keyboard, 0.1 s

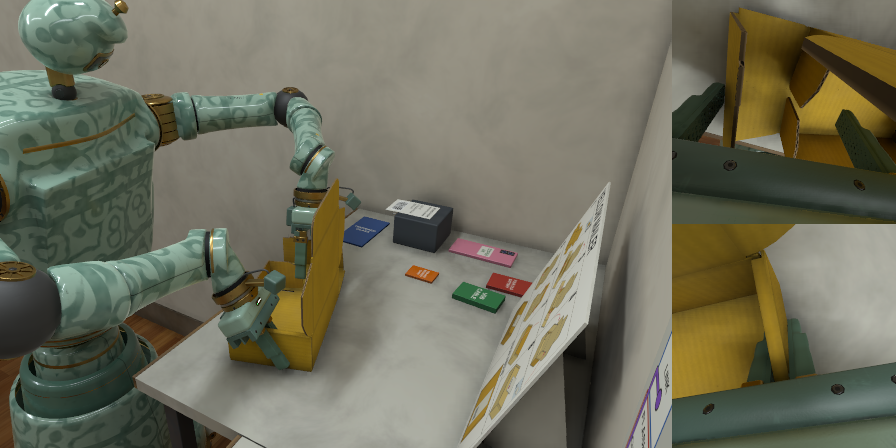R -84 536 615, 51 85 -12, -20 -1 -98, 9. L -53 497 852, -5 98 -21, -19 -21 -96, 110. Base. Camera 1335, 0 43 90, 100 -1 0

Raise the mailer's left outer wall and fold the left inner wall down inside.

R> x2 L> f12 w1 x1
